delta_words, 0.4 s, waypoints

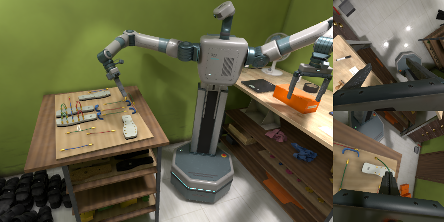R -236 610 1221, 47 82 -32, 36 -51 -78, 2. L 711 462 974, 0 100 0, -99 0 12, 128. Base. Camera 833, 2 51 86, 100 -4 0

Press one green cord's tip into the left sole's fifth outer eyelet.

R right 39 down 2 near 79 ccw 22 tipright 9 close 2 B500500500
